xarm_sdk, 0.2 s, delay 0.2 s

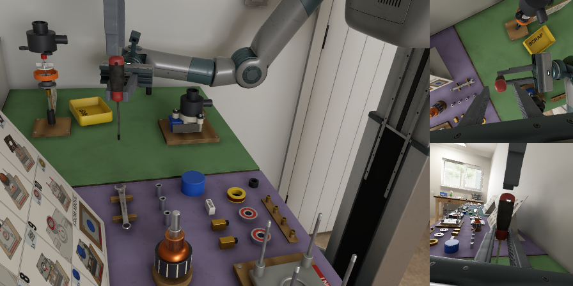R 673 -94 152, 25 97 0, 97 -25 0, 26. L 674 -95 264, -1 0 -100, -26 -96 0, 56. Base. Camera 734 712 484, -31 -82 -48, -95 30 10
right.set_servo_cartesian([673.5, -94.5, 152.2, 161.7, -89.9, 93.5])
right.set_gripper_position(175)
left.set_servo_cartesian([674.0, -95.0, 263.7, -180.0, 0.3, -15.2])
left.set_gripper_position(371)
base.move(0.0, 0.0, 0.0)

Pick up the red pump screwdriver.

right.set_servo_cartesian([673.5, -95.2, 152.1, 163.3, -89.9, 92.0])
right.set_gripper_position(3)
left.set_servo_cartesian([673.7, -94.8, 234.5, -179.9, 0.4, -15.2])
base.move(0.1, -0.1, 0.0)
